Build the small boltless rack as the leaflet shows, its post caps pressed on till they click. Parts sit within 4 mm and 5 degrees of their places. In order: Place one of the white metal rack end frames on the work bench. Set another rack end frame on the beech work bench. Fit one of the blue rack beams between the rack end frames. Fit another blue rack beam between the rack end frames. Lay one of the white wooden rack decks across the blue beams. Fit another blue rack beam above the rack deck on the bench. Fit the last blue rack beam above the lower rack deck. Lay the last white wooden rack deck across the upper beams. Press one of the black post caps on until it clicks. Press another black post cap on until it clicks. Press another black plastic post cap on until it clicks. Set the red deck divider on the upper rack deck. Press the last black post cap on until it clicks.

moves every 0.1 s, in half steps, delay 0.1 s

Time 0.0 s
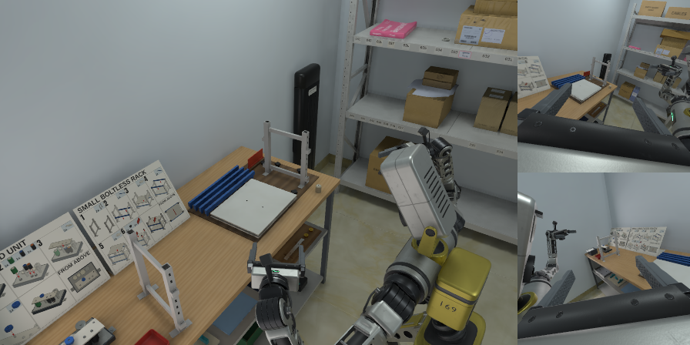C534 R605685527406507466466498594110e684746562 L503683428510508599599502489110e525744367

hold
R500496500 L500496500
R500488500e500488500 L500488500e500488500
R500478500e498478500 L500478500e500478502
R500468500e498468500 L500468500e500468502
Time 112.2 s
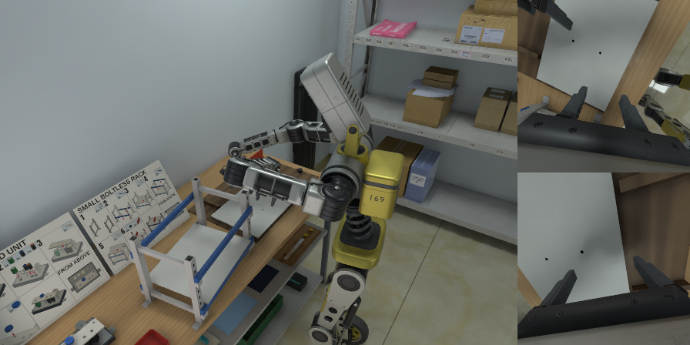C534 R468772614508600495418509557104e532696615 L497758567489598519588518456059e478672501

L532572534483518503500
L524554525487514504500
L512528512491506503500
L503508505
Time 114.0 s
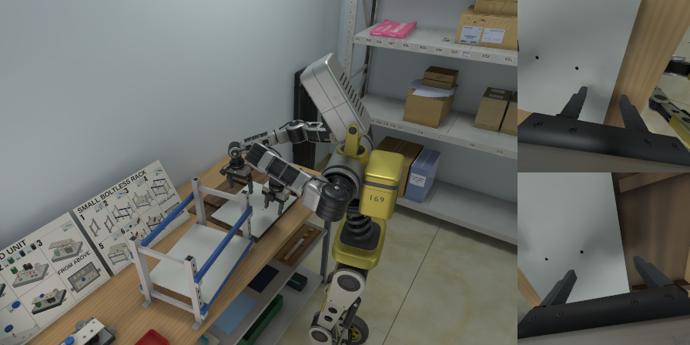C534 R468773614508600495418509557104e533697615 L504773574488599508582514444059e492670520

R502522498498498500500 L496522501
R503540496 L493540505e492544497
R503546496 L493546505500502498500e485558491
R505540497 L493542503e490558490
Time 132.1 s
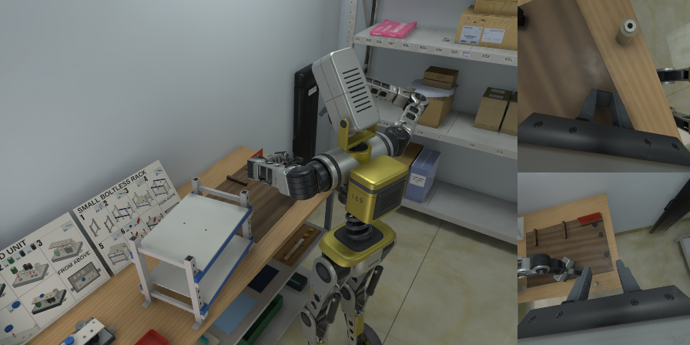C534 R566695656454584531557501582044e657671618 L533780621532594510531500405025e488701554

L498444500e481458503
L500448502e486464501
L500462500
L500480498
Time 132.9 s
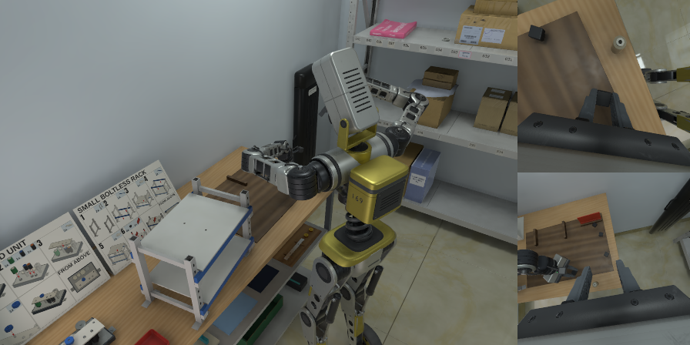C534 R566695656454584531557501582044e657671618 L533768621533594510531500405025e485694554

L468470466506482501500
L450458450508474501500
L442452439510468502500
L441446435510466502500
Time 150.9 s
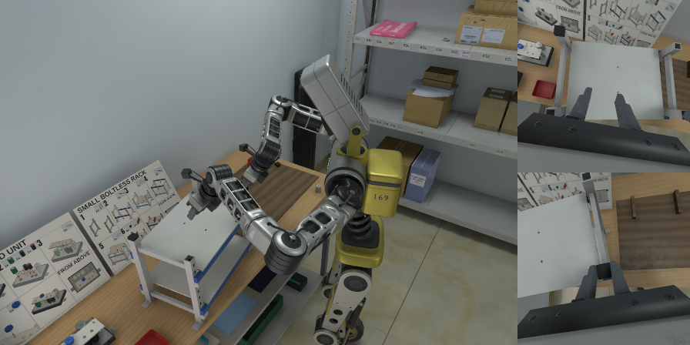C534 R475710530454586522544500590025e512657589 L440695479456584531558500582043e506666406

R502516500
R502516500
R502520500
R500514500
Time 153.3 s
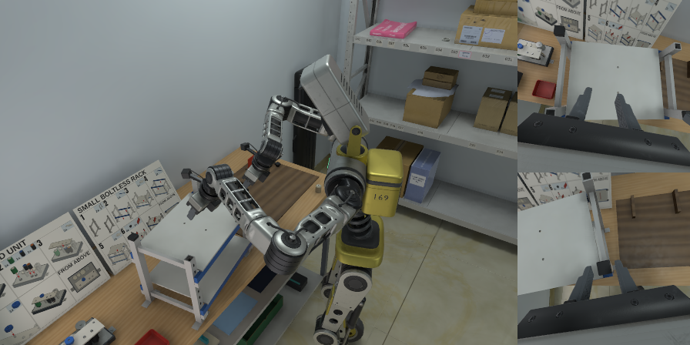C534 R478705530455586522544500590040e513655589 L440695479456584531558500582043e506666406

R522466557500506500500e530462548
R515492584500508500500e538472572
R513518596500508498500e536502582
R509536595500508498500e534520581
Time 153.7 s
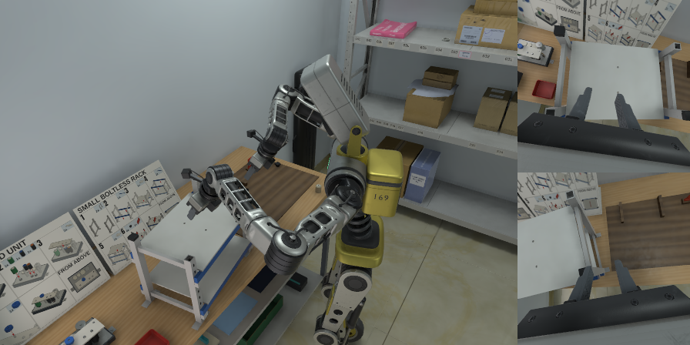C534 R483703546456586525549500587040e520651603 L440695479456584531558500582043e506666406

R508546593500508500500
R510550591500508500500
R510548589500508500500
R510548589500508500500
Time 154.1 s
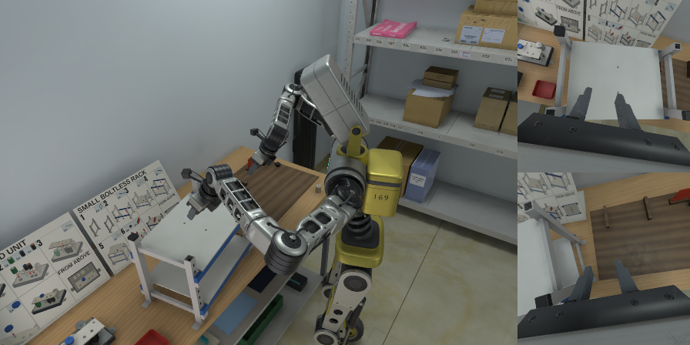C534 R485713566457586527554501584040e529658620 L440695479456584531558500582043e506666406

R510548591502508500500
R510548589500508498500
R512548590500508498500
R514548590500508500500
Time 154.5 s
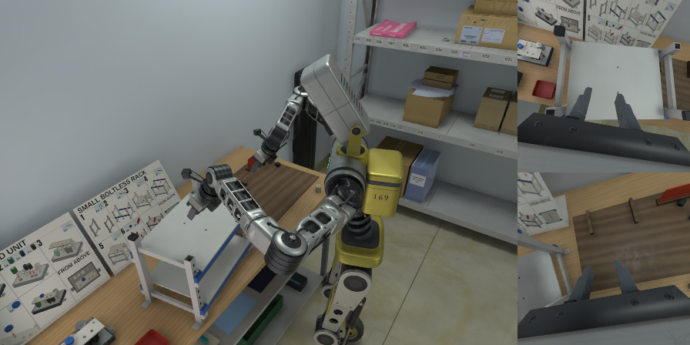C534 R487724586459587529559500581040e542666634 L440695479456584531558500582043e506666406

R518546591500508500500
R520544591502508500500
R523544589502508500500
R525544590500508500500
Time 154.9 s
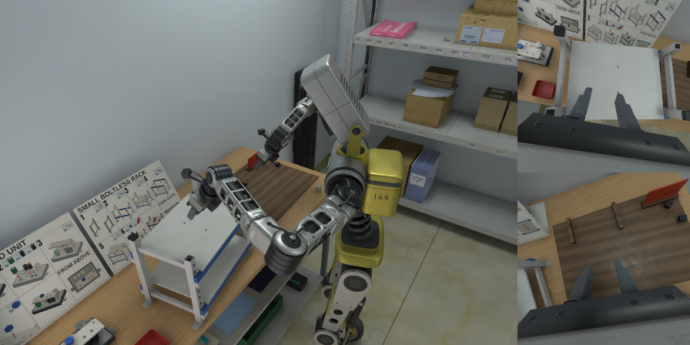C534 R492735609461586532564500577040e560674642 L440695479456584531558500582043e506666406

R527542590500508500500
R528540590500508500500
R531540589500508500500
R533540589500508500500
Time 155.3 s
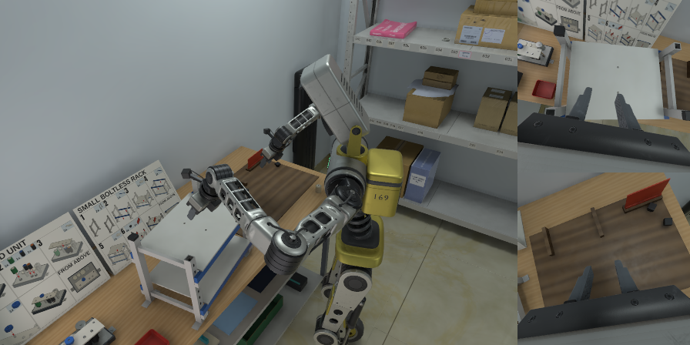C534 R498743626463587534568500573040e577678645 L440695479456584531558500582043e506666406

R533540589500508500500
R533538589502508500500
R535538590502508500500
R533538589500508500500
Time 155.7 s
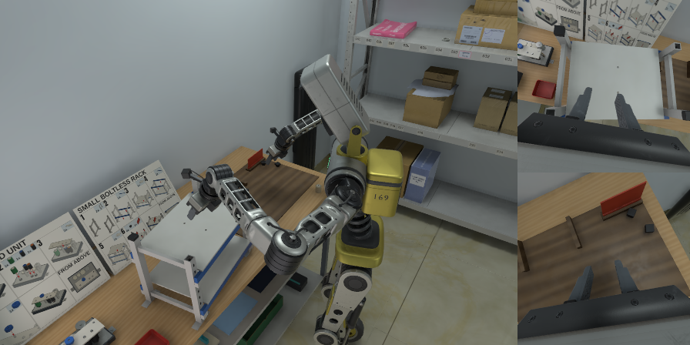C534 R507753648466586537573500569040e590680645 L440695479456584531558500582043e506666406

R533540589500508500500
R533540587500508500500
R535540588500508500500
R535538590500508500500
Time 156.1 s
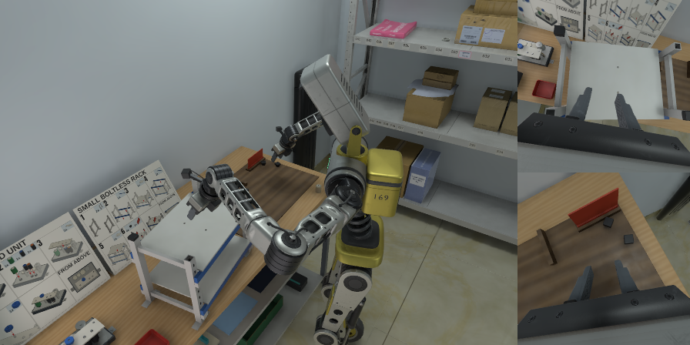C534 R513761666468587538576500565040e595681644 L440695479456584531558500582043e506666406

R532536583500508500500
R525528567500506500500
R516520546502504500500
R508510522
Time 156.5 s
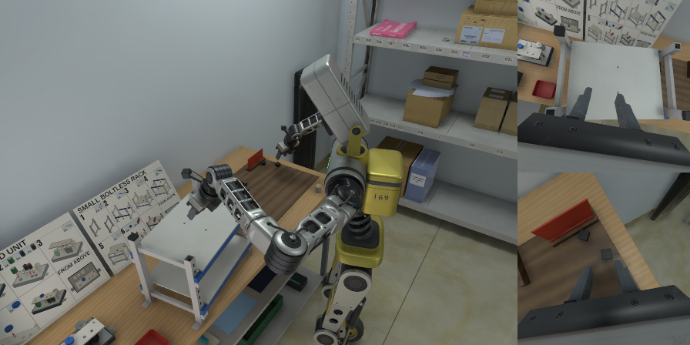C534 R519768680470587540579500561040e595681644 L440695479456584531558500582043e506666406

hold
hold
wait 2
R491518506498506502500
R481538513498510502500
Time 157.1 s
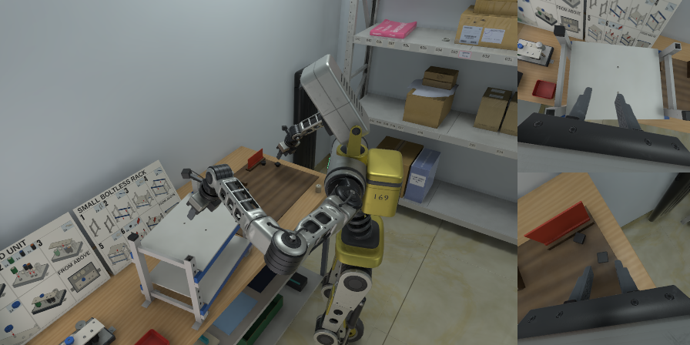C534 R519768681470586540580500560040e593682644 L440695479456584531558500582043e506666406

R479546517
R482544519500502500500
R486542520500502500500
R487536516
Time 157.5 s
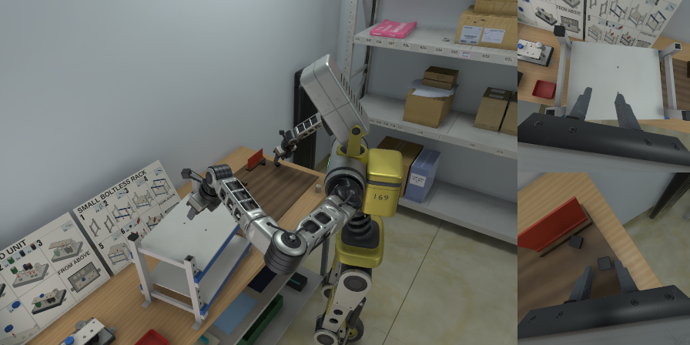C534 R515778685471587541582501557040e583686645 L440695479456584531558500582043e506666406

R492522509
hold
hold
R500500500500500500460
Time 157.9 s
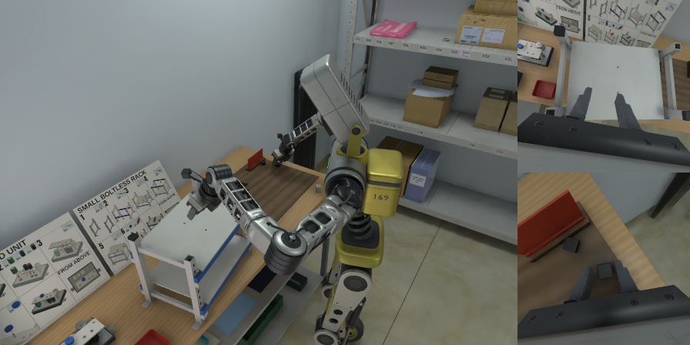C534 R514782687471587541582501557040e580687645 L440695479456584531558500582043e506666406

R500500502
hold
hold
R500498500
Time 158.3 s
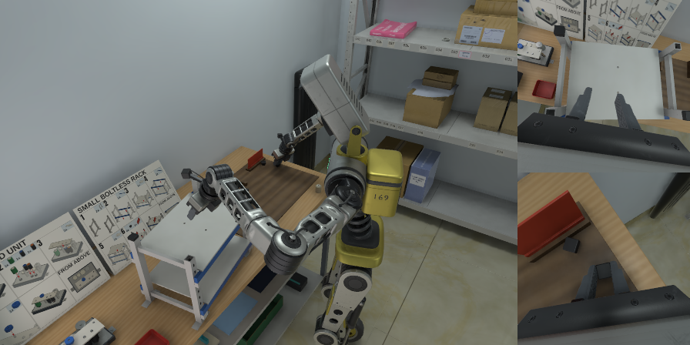C534 R514782687471587541582501557025e580687645 L440695479456584531558500582043e506666406

R500484500
R500466500
R500450500
R500436500
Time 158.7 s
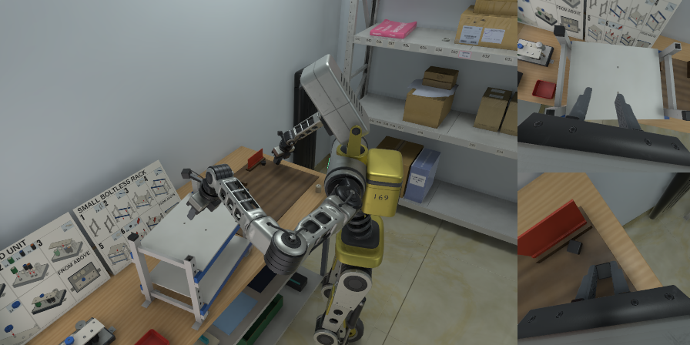C534 R514774687471587541582501557025e584685645 L440695479456584531558500582043e506666406

R500428500
R500426500
R500440500
R500458500
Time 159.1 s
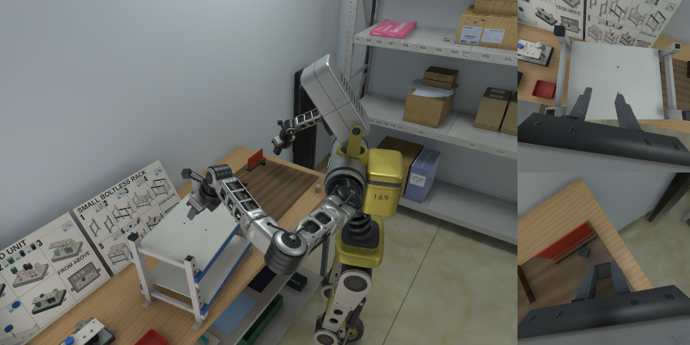C534 R514760687471587541582501557025e591681644 L440695479456584531558500582043e506666406

R500478502
hold
hold
hold
B500500501
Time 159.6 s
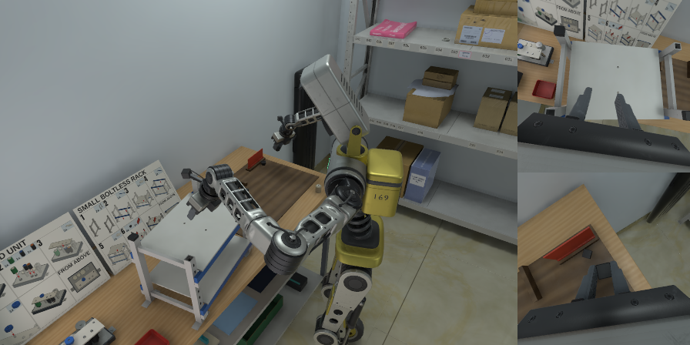C534 R514758687471587541582501557025e592681644 L440695479456584531558500582043e506666406

B500500508
B500500520
R498500498 L500500498 B500500534
B500500547
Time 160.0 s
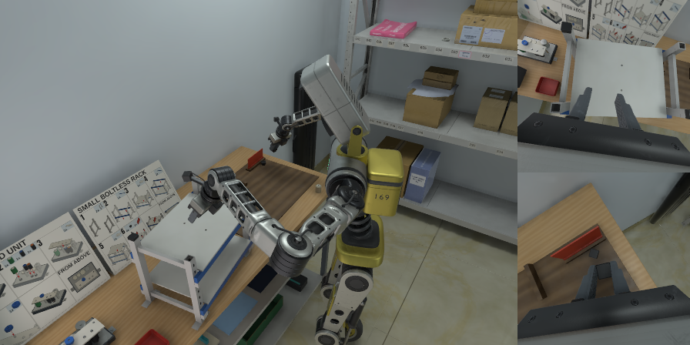C534 R504758683469587539579501561025e585681645 L442695472454584529553500585043e512666402

R496500497 L500500498 B500500558
L500500498 B500500566
B500500570
L500500498 B500500572
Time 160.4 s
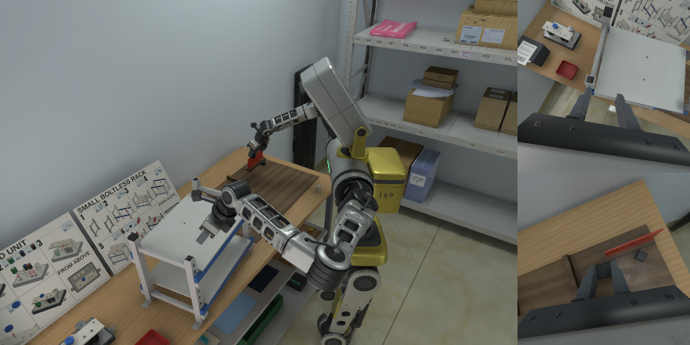C534 R472758665462587532566501576025e559681644 L453695446449584519535500594043e536666391

B500500570
B500500565
B500500557
L500500502 B500500547
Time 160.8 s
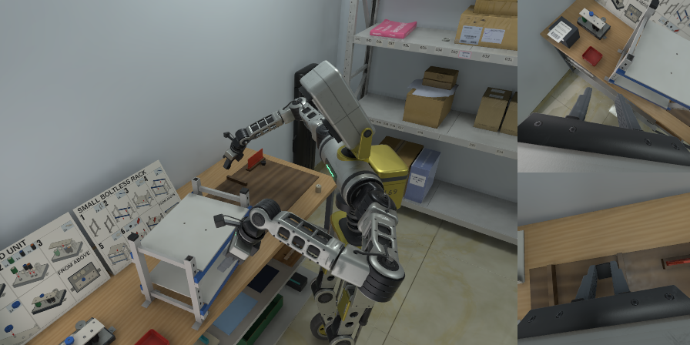C534 R444758641456587524549500587025e533681637 L469695422446584509516500599043e561666385

B500500534
R502500502 B500500520
L498500502
R502500502 L497500504
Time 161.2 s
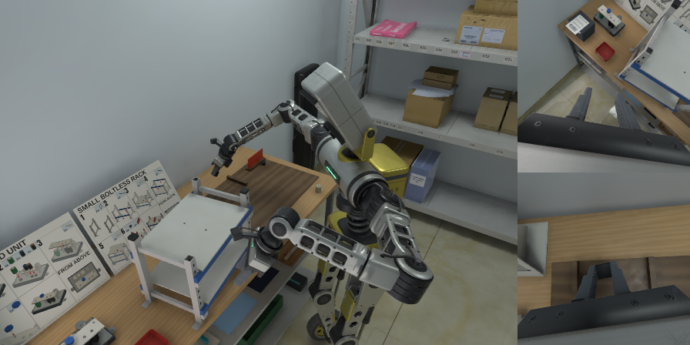C534 R435758631455587521543500590025e525681634 L476695415446584505509500600043e570666384

R502500502
hold
hold
hold
R500482478498498502500
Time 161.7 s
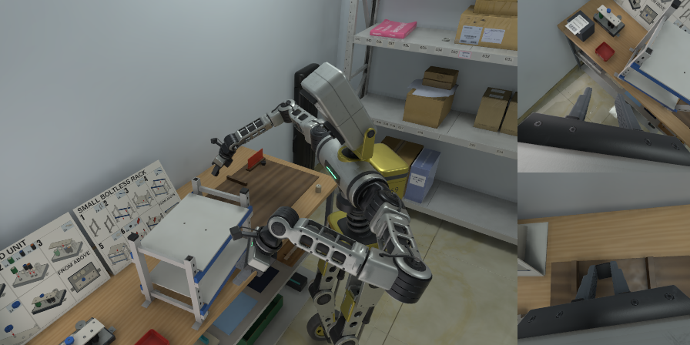C534 R436758632455587521543501590025e525681634 L475695415446584505509500600043e569666384

R500464453494496501500
R501448435492496501500
R500438421491496503500
R499434414491494504500
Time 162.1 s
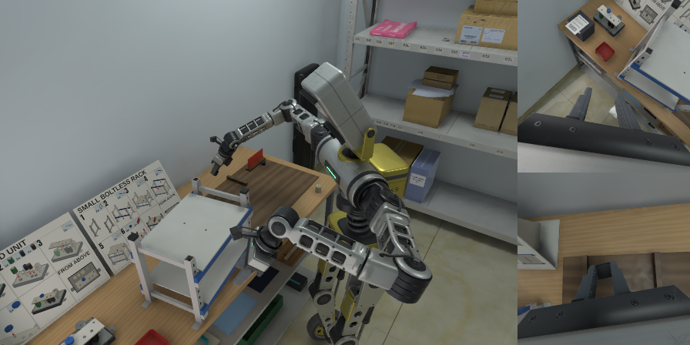C534 R436749621453587516541505591025e527680635 L476695415446584505509500600043e569666384

R499434414489494502500
R501436417489494502500
R501436417491494503500
R501436417494496501500
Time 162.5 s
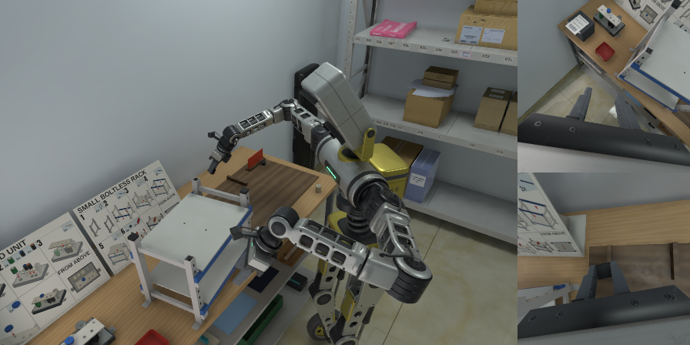C534 R436734602451587507536513592025e524679634 L475695415446584505509500600043e569666384

R499436416
R501436415498500498500
R503436417500502498500e446480470
R502438419502502498500e444474463
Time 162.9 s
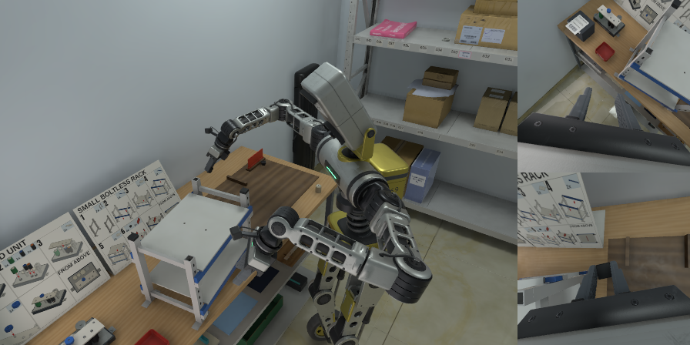C534 R436720583451587505536515592025e514676629 L475695415446584505509500600043e570665384

R501438417503502496500e439472457
R501438417505502497500e436474448
R501440415505504497500e438464440
R501454415511506498500
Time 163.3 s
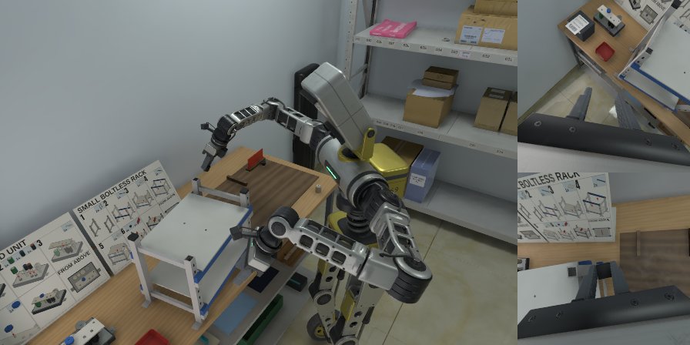C534 R436705563453588509538511592025e500669618 L475695415446584505509500600043e569666384

R498470418518510499500
R488500445516508499500
R480524476510506500500
R485524495
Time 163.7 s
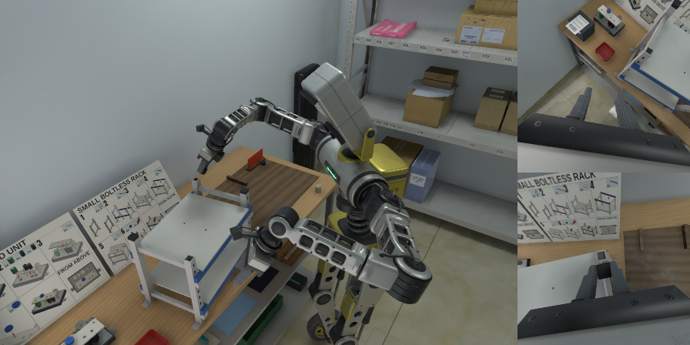C534 R434702551455587521543501590025e490665603 L475695415446584505509500600043e569666384

R494510501500500500500
R500502500
hold
hold
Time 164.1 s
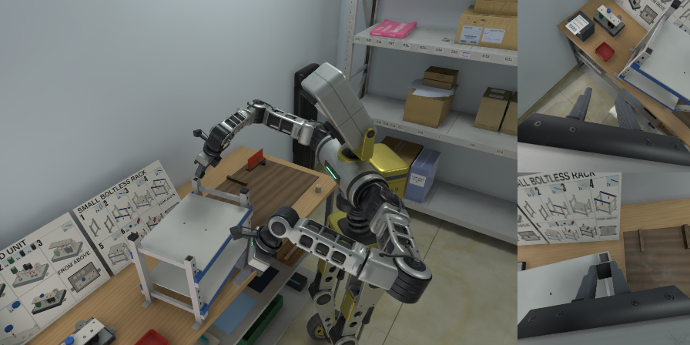C534 R433705550455587522544500590025e489666603 L476695415446584505509500600043e569666384

hold
R486506508
R475510514
R472514517
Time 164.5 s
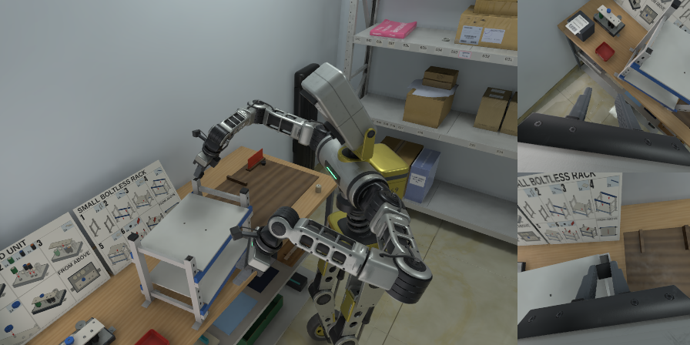C534 R431706552455587522544500590025e489667603 L476695415446584505509500600043e569666384

R475512514
R484512507
R496514501
R500516500
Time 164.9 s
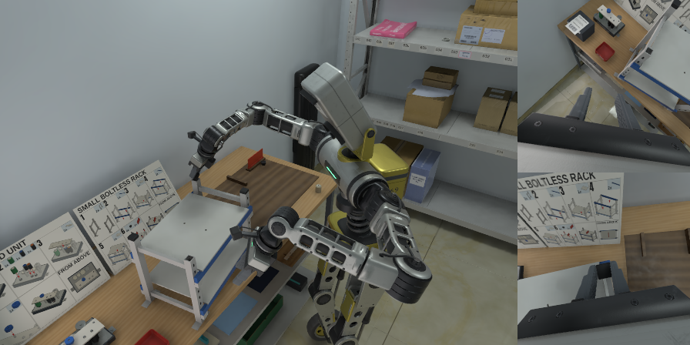C534 R427709554455587522544500590025e489668603 L476695415446584505509500600043e569666384

R500516500
R500514500500500498500
R500514500
R500518500
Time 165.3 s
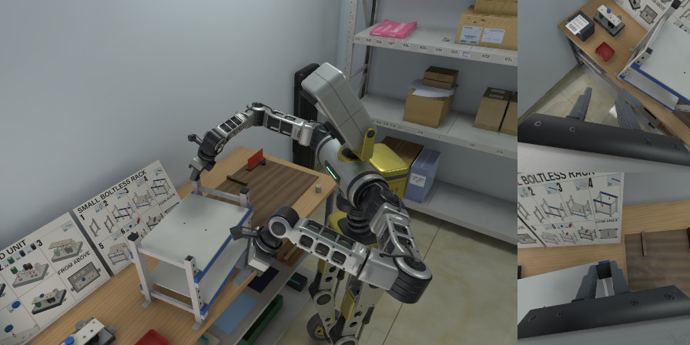C534 R427711554455586522544500590025e489669603 L476695415446584505509500600043e569666384

R500522500
R502516500
R502510500
R500504500
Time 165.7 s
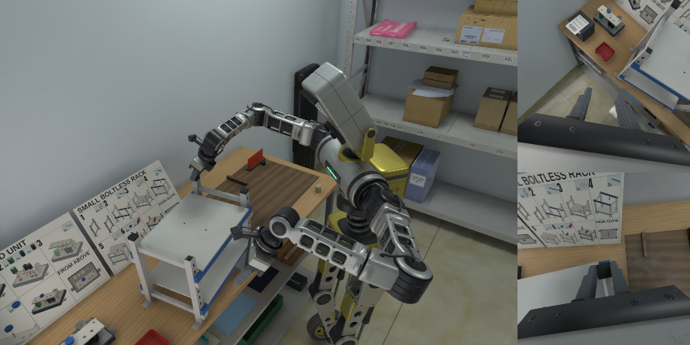C534 R427711554455586522544500590025e489669603 L476695415446584505509500600043e569666384

R500500500
R500498500
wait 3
R502498500500500500515
hold
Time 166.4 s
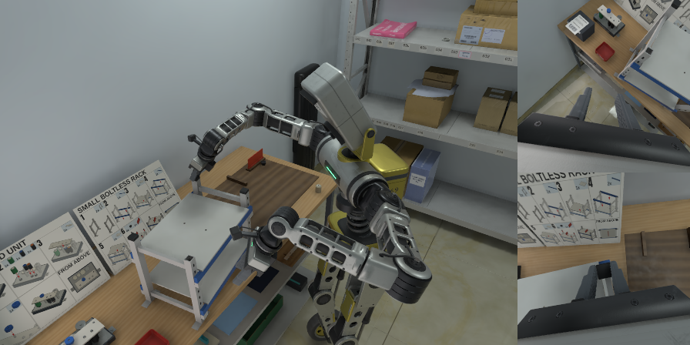C534 R427711554455587522544500590028e489669603 L475695415446584505509500600043e569666384

hold
hold
R500496498
R511478494
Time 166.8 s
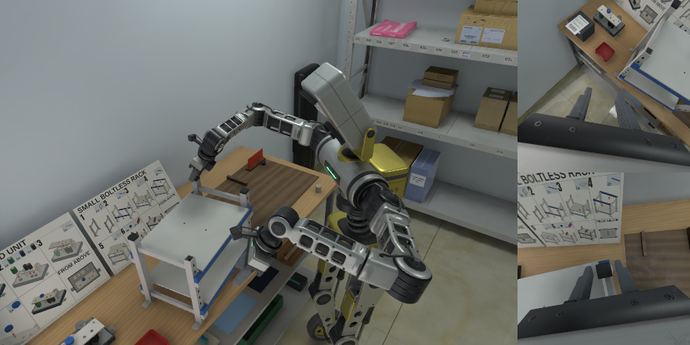C534 R427710554456587522544500590040e489669603 L475695415446584505509500600043e569666384

R523458494500500500494
R532452514492504501500
R535462541486512501496
R534490569481518503500
